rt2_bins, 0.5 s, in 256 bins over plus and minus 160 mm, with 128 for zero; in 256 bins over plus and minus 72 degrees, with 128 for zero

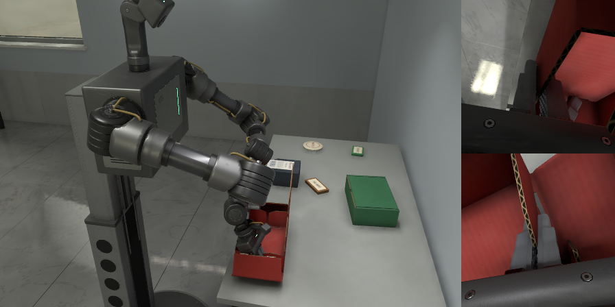R 456 -109 21, 49 -9 -87, -19 -98 0, 2. L 359 22 47, 2 -50 -86, 100 2 1, 6. Base. Camera 566 -1096 935, -19 87 -46, 98 21 -2

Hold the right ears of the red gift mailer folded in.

0 128 128 128 128 128 128 255 128 129 136 128 128 128 184 128 128 128
